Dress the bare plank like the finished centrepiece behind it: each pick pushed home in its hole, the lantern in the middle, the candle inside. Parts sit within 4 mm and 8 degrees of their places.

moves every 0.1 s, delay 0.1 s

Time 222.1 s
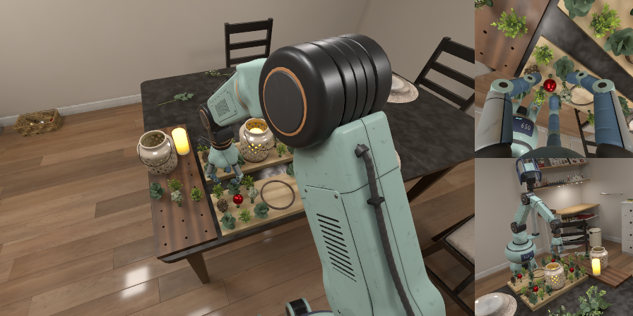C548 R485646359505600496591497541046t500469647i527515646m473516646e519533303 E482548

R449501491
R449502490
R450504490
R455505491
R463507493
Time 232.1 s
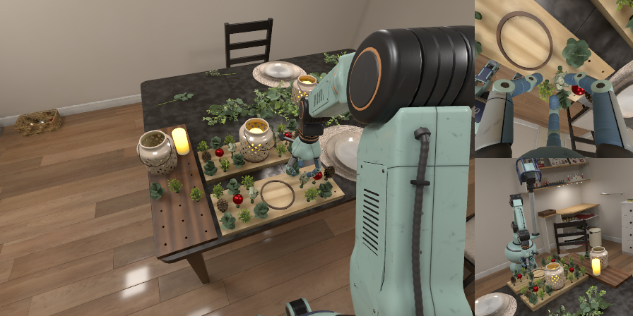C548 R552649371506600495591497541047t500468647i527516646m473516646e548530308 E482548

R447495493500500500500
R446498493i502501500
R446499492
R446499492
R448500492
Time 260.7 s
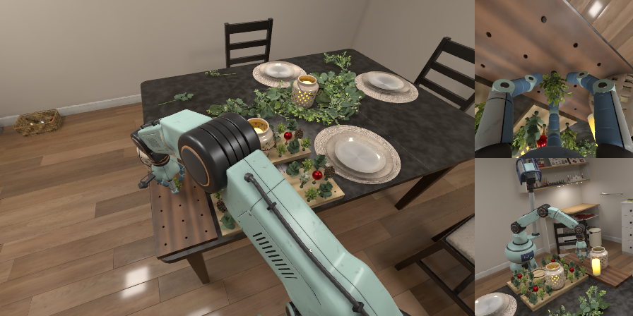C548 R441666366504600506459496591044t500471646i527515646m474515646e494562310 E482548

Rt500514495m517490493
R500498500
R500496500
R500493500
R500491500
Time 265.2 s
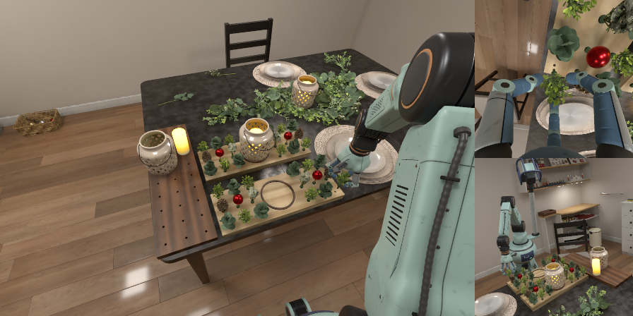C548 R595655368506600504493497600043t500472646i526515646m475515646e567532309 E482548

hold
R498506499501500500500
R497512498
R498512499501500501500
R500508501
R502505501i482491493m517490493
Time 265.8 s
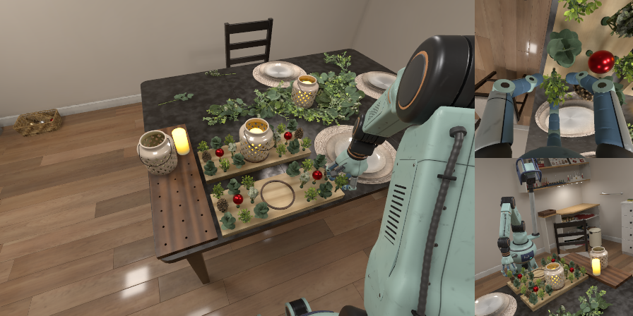C548 R594659368505600505493495600043t500472646i526515646m475515646e567534311 E482548

R502505502
R501505501
R500505500
R500506500
R500508500
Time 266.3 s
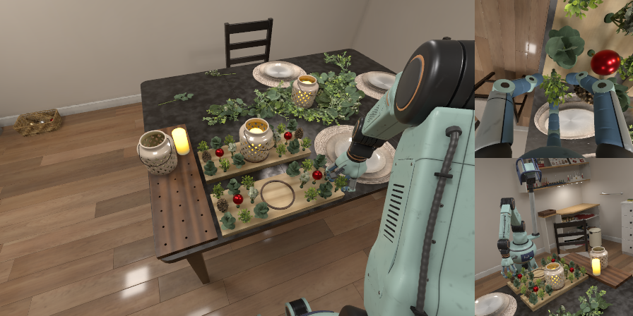C548 R595662368505600505493495600043t500472646i526516646m474515646e568535313 E482548

R499510500
R499510500
R500508500
R500506500
hold
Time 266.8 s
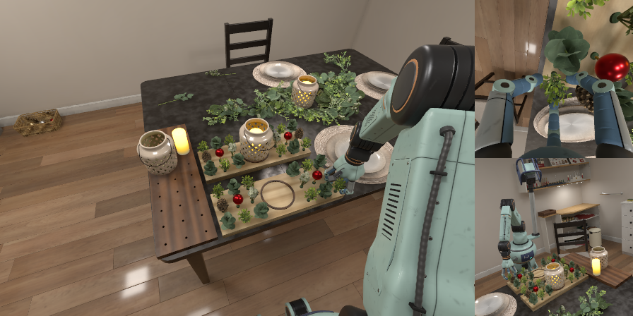C548 R595665369505600505493495600043t500472646i526516646m474515646e568537314 E482548

hold
R500503500t500506498i491495497m509496497
R500500500t500501500i499500500m500500501
R500498500t500498500i502501500m498501500
R500495500t500496500i503502500m497502500
R500486500
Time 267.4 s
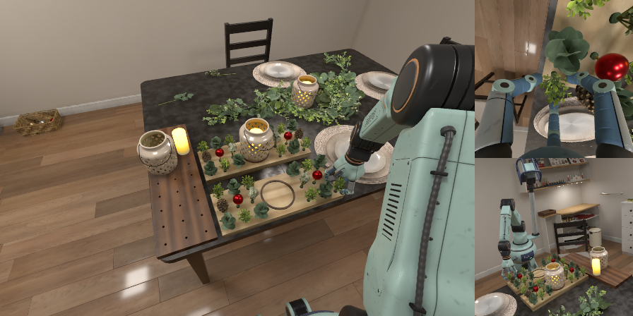C548 R595665368505600505493495600047t500470646i528517646m472516647e568536313 E482548

R500476501500501500500t500497500
R497465501500507500500t500498500i501500500
R492458500500513500500t500494500i505502500m495503500
R480457500500516500500t500482500i515508500m485509500
R468461501500516500500t500472500i524514500m475514500
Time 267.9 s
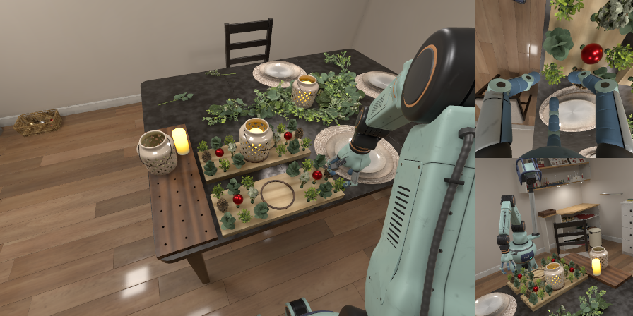C548 R592647368506600505506495600057t500464646i531518646m469518647e563527304 E482548

R459469502500516500500m479512500
R453478502501516501500t500486500
R449484502501516501500
R448489501500516501500i502501500
R448492501500516501500
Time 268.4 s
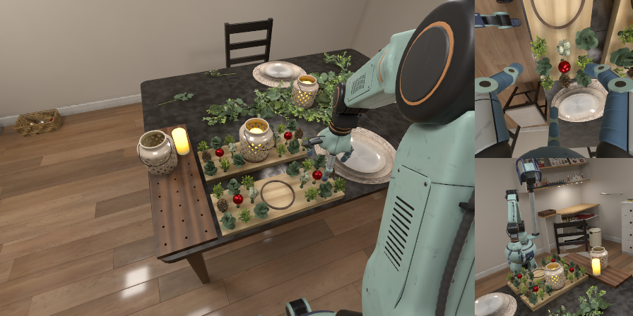C548 R568634369506600504536494593109t500437647i554531646m446531647e552521296 E482548

R447494502500516501500
R447494502500516501500
R446494502501516501500
R447494502501516501500
R446495502501516501500
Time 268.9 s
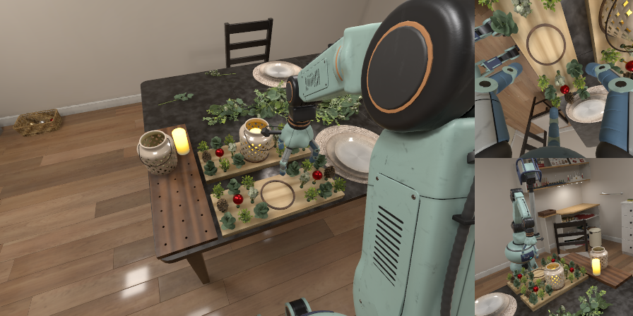C548 R538630369507600503562494578110t500437647i554532647m446531647e543521295 E482548

R446495502501516502500
R446495502500516502500
R447494502500516501500
R447494502501516501500
R447495502501516502500
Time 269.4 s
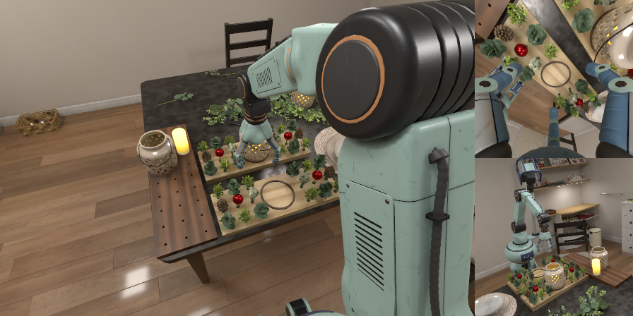C548 R509627369506600501582494556110t500437647i554532647m446531647e533524297 E482548

R446494502500516502500
R446494502500516501500
R447495502501516501500
R447495501501516502500
R447495501501516502500
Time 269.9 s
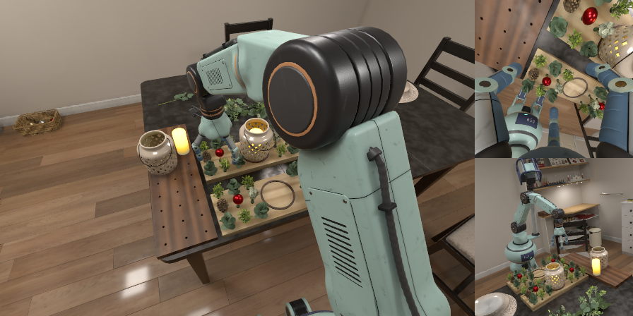C548 R479624370504600501596496529110t500437647i554532647m446531647e520532302 E482548

R447496502501516502500
R448498502500516502500
R453500501500516502500
R462502501501516502500
R473504501501515502500
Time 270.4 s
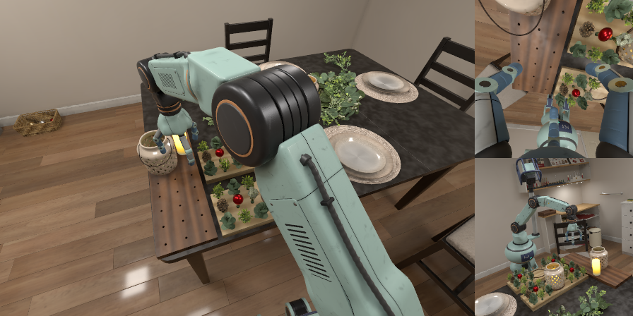C548 R452622370502600500600498498110t500437647i554532647m446531647e506544306 E482548

R483506501500514501500
R491506501500509501500
R496505501
R499502500
hold
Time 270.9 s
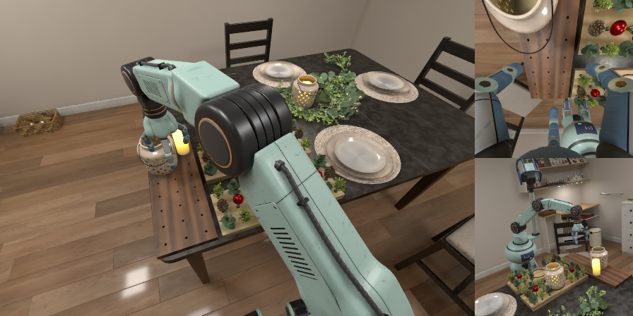C548 R445625370500600500598500482110t500437647i554532647m446531647e503548307 E482548

hold
hold
B508503500
B521508500
B535514501
B546518502
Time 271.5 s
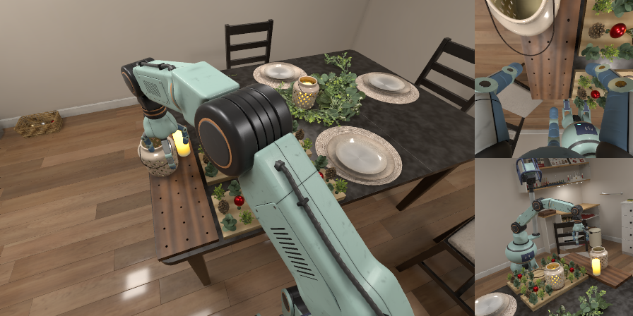C548 R445624370500600500598500482110t500437647i554532647m446531647e501548310 E482548

B552520502
B552520502
B546517501
B538514501
B525509501
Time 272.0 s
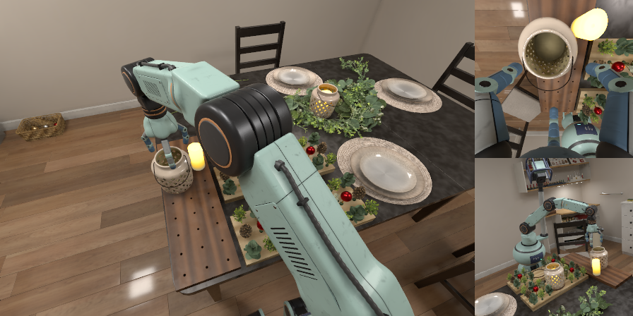C548 R445625370500600500598500482110t500437647i554532647m446531647e502548308 E482548

hold
hold
hold
hold
hold
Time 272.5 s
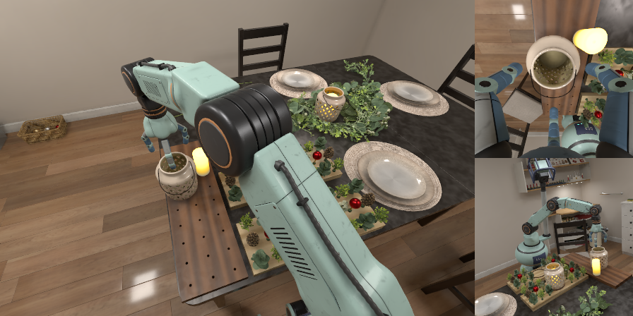C548 R445625370500600500598500482110t500437647i554532647m446531647e503548308 E482548

hold
hold
R500508500
R499516500500501500500
R499519500
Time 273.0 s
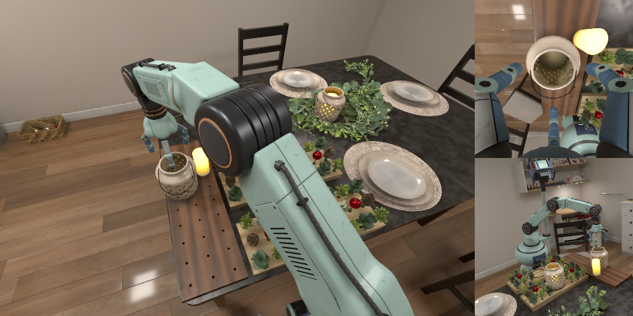C548 R445627370500600500598500482110t500437647i554532647m446531647e503549308 E482548

R500519500500501500500
R501522500
R500523500
R500518500
R500512500
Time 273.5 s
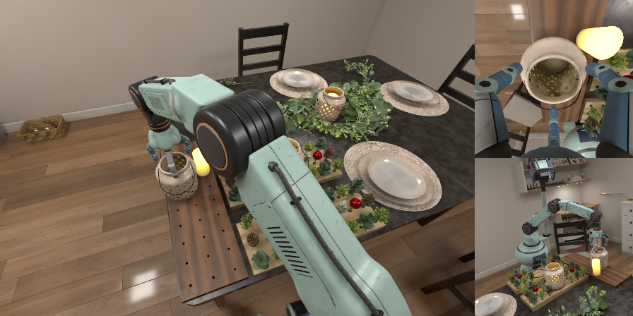C548 R445639370500600500598500481110t500437647i554532647m446531647e502552309 E482548

hold
hold
Rt500506500i496497500m504498500
hold
Ri496497500m504498500
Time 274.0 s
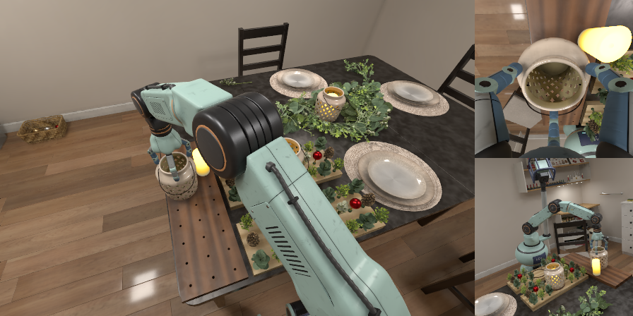C548 R445641370500600500598500481106t500440647i553530647m447531647e501553309 E482548

Ri496498500m504498500
Ri495498500m504498500
Rt500501500i495498500m504497500
Rt500502500i499500500m504497500
Rt500503500m499500500
Rt500504500
Rt500505500i491495500m508495500
Rt500518498i474485496m526485496
Rt500531494i459476488m541477488
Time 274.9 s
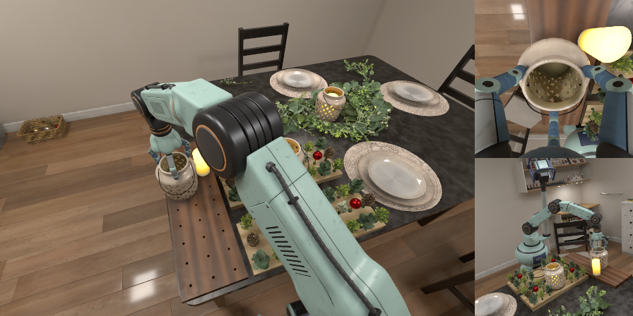C548 R445641370500600500598500481092t500446647i547527647m453526647e501553309 E482548

Rt500535492i456474484m544475484
hold
Rm543477485
R500500500
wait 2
R500498500
R500494500
R500488500
R500481500
R500472500
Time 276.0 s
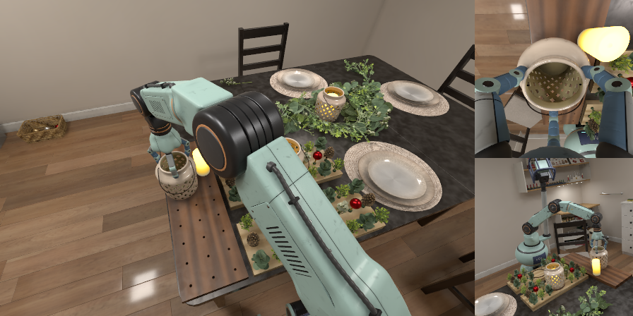C548 R445638370500600500598500481091t500447646i547527646m454526647e502551309 E482548

R501462500
R505452498
R512449496
R524454492
R536463489
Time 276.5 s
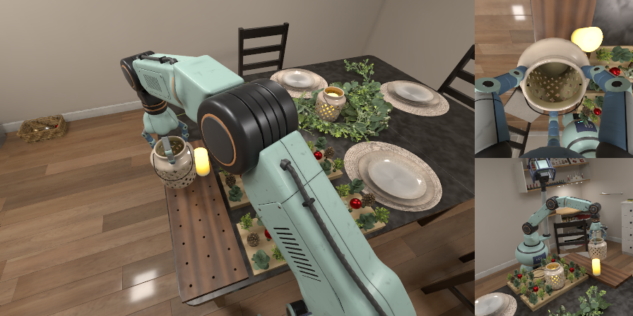C548 R449616369500600500598500481091t500447646i547527646m454526647e508541304 E482548

R545473486
R549482485m544478485
R551490484
R551495483
R551497483
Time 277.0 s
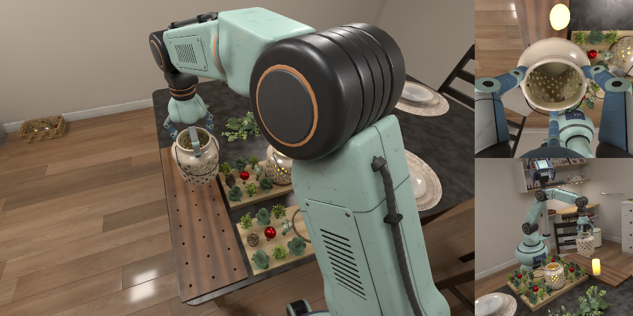C548 R474606361500600500598501481091t500447646i547527646m454527647e526523292 E482548

R552497484
R552498484500499500500
R551498483
R551498483
R552498483499500499500
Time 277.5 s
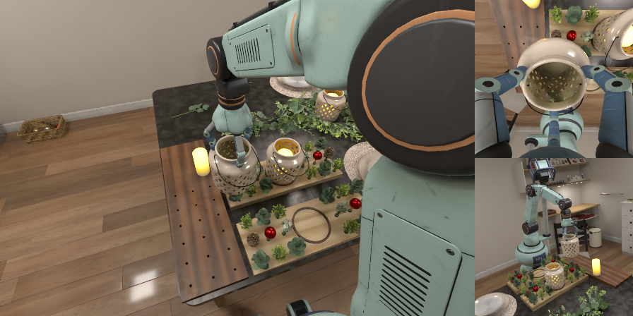C548 R502606353499600501598501481091t500447646i547527646m454527647e540513278 E482548

R552498484
R551498484
R551498484
R551498483
R551500484
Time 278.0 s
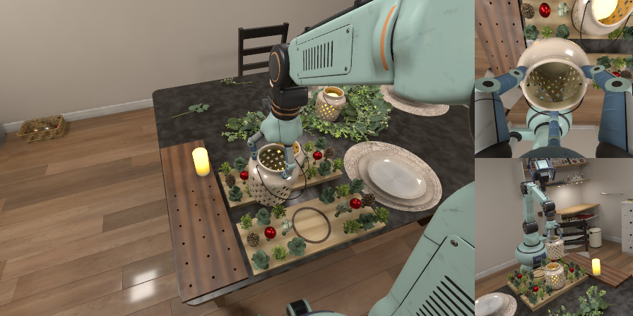C548 R531606345499600500598501481091t500447646i547527646m454527647e547509265 E482548

R552502484
R550506484499499499500
R548511485
R539518488
R529522491
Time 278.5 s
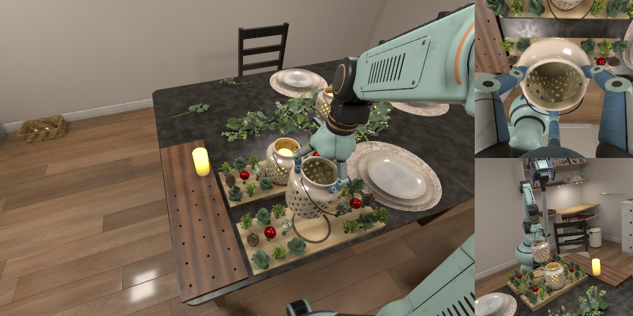C548 R558611337499600500598501482091t500447646i547527646m454527647e548508261 E482548

R515516496
R505507499
R501500500
R500495500
hold
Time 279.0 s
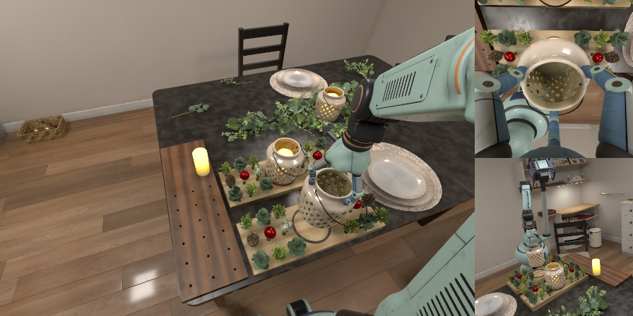C548 R564617335500600500598500482091t500447646i547527646m454527647e548508263 E482548

hold
hold
R500510499
R500523497
R500532498
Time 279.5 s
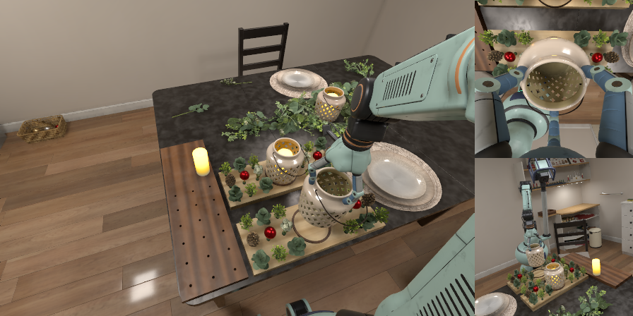C548 R564620335500600500598500482091t500447646i547527646m454527647e549509266 E482548

R500533499
R499530499
R499523500
R500516499
R500510500
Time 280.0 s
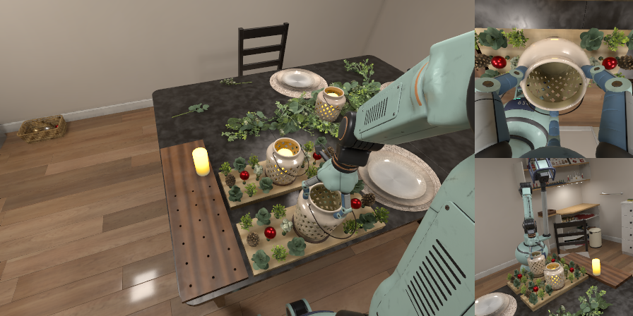C548 R564637334500600499598500482091t500447646i547527646m454527647e550512276 E482548

R500507500
R500506499
hold
R500499500
hold
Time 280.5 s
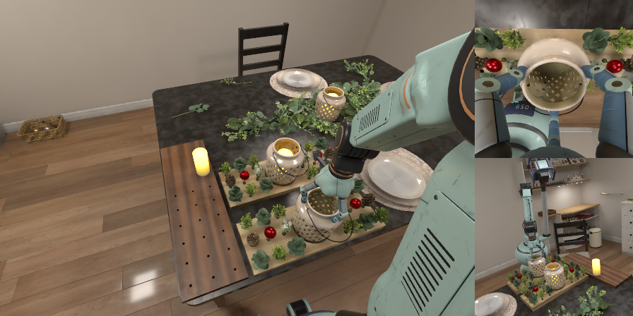C548 R564640334500600500598500482091t500447646i547527646m454527647e551512278 E482548

hold
R500501500t500517498i476487496m523488496
Rt500501500i500500501m500500501
Rt500498500i502501500m498501500
Rt500496500i504502500m497502500
R501501501500499501500t500495500i504502500m497503500
Rm497503500
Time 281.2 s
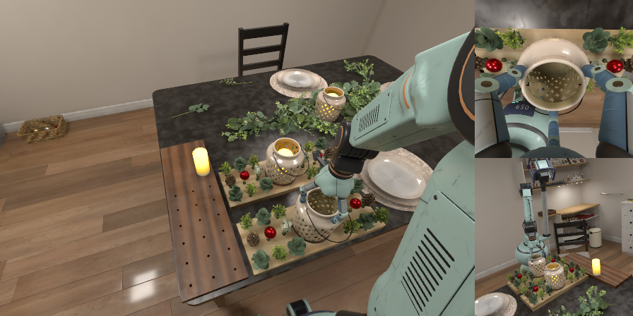C548 R564640334500600500598500482098t500443646i550528647m451528647e551512279 E482548

R500500500500500500500t500498500i501501500m498501500
hold
Rt500498500i501501500m498501500
hold
hold
hold
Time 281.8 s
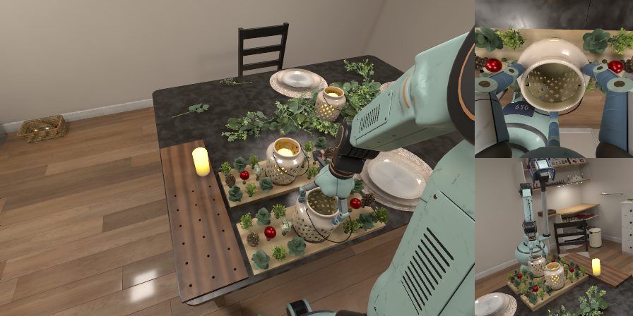C548 R564640334500600500598500483106t500438646i552530647m447531647e551512279 E482548

R500499500
R500497500
R500491500
R498483501
R489480507
R474483516
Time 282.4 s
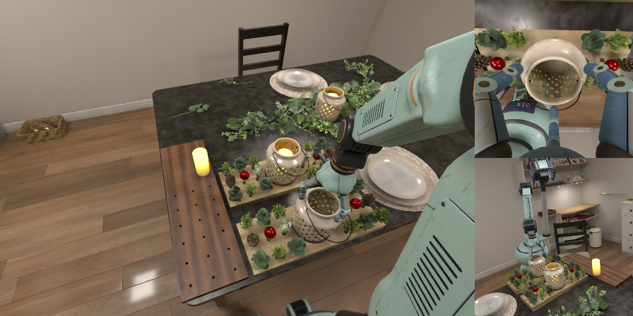C548 R562634336500600500598500483106t500438646i552530647m447531647e550511275 E482548

R461489523t500514500i490494500m509494500
R455494527
R454497528i490494500m509494500
R453498528i496498500m509495500
R452499528t500502500i496498500m504498500
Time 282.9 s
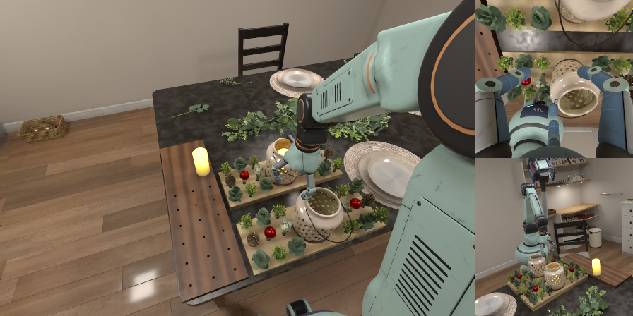C548 R538630349500600499599499483082t500452646i542524647m457524647e545514282 E482548

R452500528t500503500i496498500m504498500
R452501529t500501500i499499499
R453501529501500500500t500508499i490494498m511494498
R453500528t500501500i499499500m501500500
R453500528t500509499i489494499m510494498
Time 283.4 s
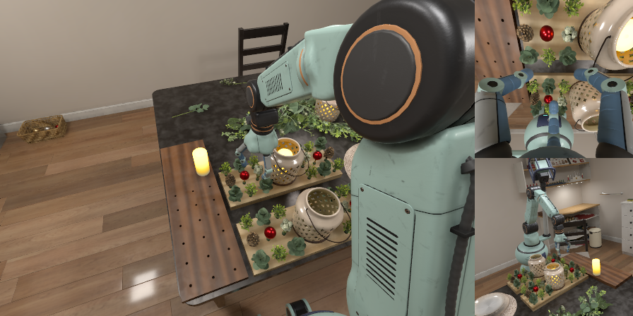C548 R511630364501600500598499483066t500458646i535520646m465520646e536522295 E482548

R453500528t500498501i503502501m496502501
R453500528m497502500
R453501528
R453502528
R452503529
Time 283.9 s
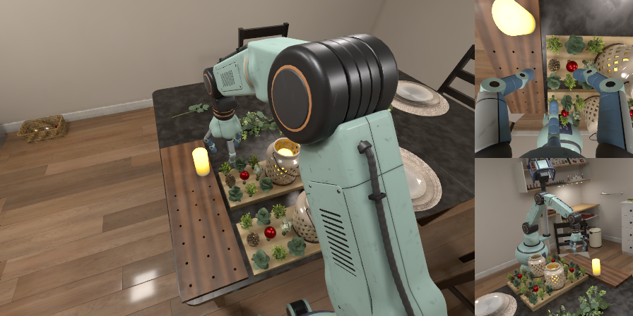C548 R485630379501600499599499483072t500456647i538522647m462522646e523536308 E482548

R453505529
R457508526
R465511521
R475513515501501501500
R485513509
